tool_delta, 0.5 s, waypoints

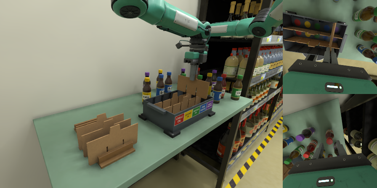R 410 162 1112, -1 100 0, 83 0 56, 44. L 249 178 718, 0 100 0, 78 0 62, 2. Base. Camera 353, 1 35 94, 100 -2 0

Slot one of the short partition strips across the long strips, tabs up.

R500500500 L500499564500500500498 B500500500
